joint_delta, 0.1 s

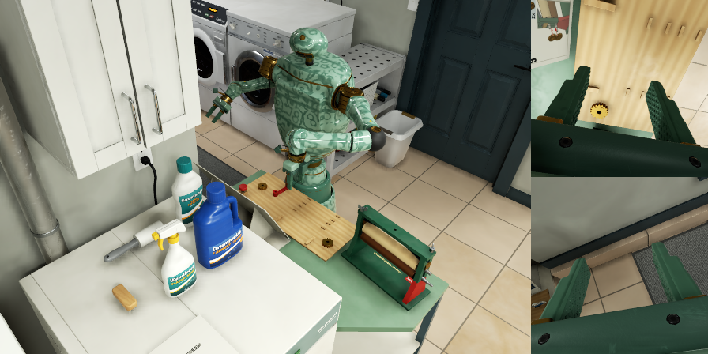R joints -51 19 50 127 -129 46 -29, 240 -531 875, 74 -16 -65, -21 -98 1, 62. L joints 98 57 -89 104 -126 112 -79, 476 294 1012, -1 0 -100, -100 1 1, 56. Torso joints 328. Base. Camera 1540 1156 2098, -57 -55 -61, -70 71 1

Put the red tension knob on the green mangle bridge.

R499500501501502500500500 L473413504497490476571500 B500500500
